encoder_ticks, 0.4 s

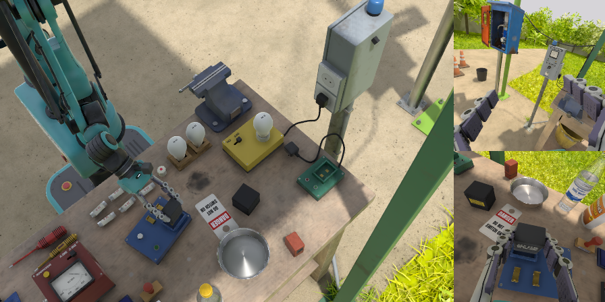R joints 105 -12 132 30 49 137, 11 -623 119, 19 -73 -65, -96 -28 3, 49. L joints 22 -4 114 83 78 117, 517 105 349, 55 -83 -12, -72 -54 43, 116. Torso joints 94. Camera -165 -1183 1389, 28 40 -87, 75 -66 -6
3243,1909,3552,2387,2603,3601,49,2296,1999,3343,2992,2940,3381,116,94

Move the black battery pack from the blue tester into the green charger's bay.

3188,1871,3440,2320,2612,3298,34,2297,1999,3343,2993,2941,3381,116,94
